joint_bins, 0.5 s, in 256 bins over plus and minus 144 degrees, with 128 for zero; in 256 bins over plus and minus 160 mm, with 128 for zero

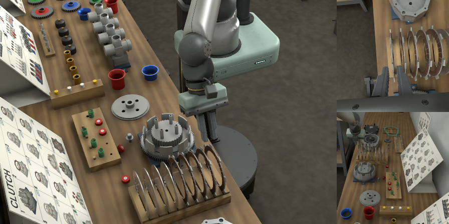R joints 17 21 -19 107 32 38 -56, 526 -255 162, 38 0 -93, 0 -100 0, 13. Torso joints 484. Base. Camera 1284 -608 1024, -69 23 -68, 36 93 -5

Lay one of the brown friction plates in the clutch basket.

129 131 130 128 130 126 126 1 128 128 128 128
